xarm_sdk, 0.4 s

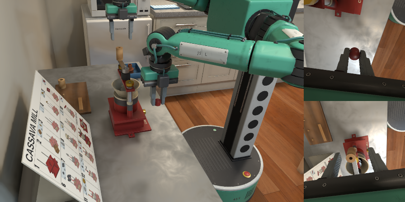R 623 63 317, 1 0 -100, -100 -4 -1, 60. L 551 359 193, 0 -1 -100, -100 -4 0, 22. Camera 772 1032 655, -24 -80 -55, -97 26 5
right.set_servo_cartesian([623.3, 63.2, 317.0, -179.6, -0.1, -88.0])
right.set_gripper_position(463)
left.set_servo_cartesian([551.3, 358.8, 193.3, 180.0, -0.3, -87.8])
left.set_gripper_position(170)

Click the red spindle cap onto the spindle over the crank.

right.set_servo_cartesian([614.4, -21.6, 313.3, -179.9, -0.2, -88.0])
left.set_servo_cartesian([583.3, 294.0, 262.0, 179.9, -0.3, -87.8])
left.set_gripper_position(0)
